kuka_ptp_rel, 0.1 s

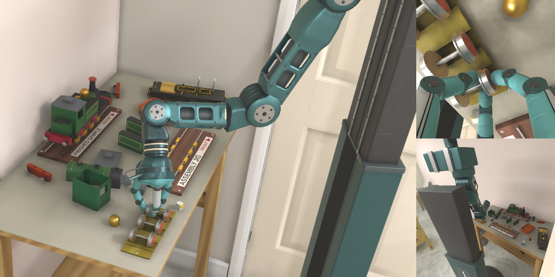R joints -10 16 75 40 -92 90, 456 135 32, 1 0 -100, 18 -98 0, 17, tips 0 -17 152, 14 8 153, -14 8 153. Torso joints 833. Base. Camera 498 1366 1013, -11 -84 -52, -99 5 12

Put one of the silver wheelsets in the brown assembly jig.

GRIP(11.0)
SET_thumb({thumb_x 0.0, thumb_y 1.2, thumb_z 0.0})
SET_index({index_x 3.0, index_y 2.4, index_z 0.2})
SET_middle({middle_x -1.0, middle_y 1.4, middle_z 0.2})
